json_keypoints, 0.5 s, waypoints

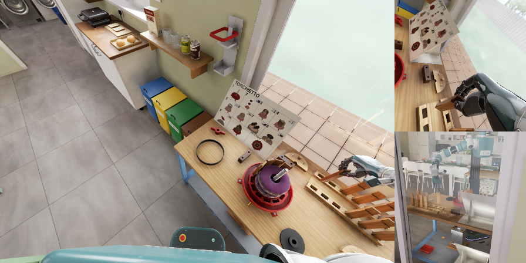R 393 -607 205, 6 -4 -100, 100 1 6, 5, tips 14 37 125, 24 57 125, 6 57 125, -10 43 56, -22 42 51. Base. Camera 124 -3 822, 58 4 -81, 6 -100 0
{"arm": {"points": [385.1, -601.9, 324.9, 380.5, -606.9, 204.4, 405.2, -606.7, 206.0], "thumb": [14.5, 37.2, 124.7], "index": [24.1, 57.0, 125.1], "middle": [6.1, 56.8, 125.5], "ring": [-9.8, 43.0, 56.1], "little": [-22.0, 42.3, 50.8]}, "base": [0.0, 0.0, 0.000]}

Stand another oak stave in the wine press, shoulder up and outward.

{"arm": {"points": [370.0, -537.4, 337.8, 380.2, -538.0, 217.9, 393.7, -523.4, 220.6], "thumb": [15.4, 47.3, 121.7], "index": [23.0, 52.6, 123.5], "middle": [5.8, 51.6, 123.3], "ring": [-10.0, 42.8, 56.0], "little": [-21.4, 41.4, 51.4]}, "base": [0.1, 0.0, 0.000]}
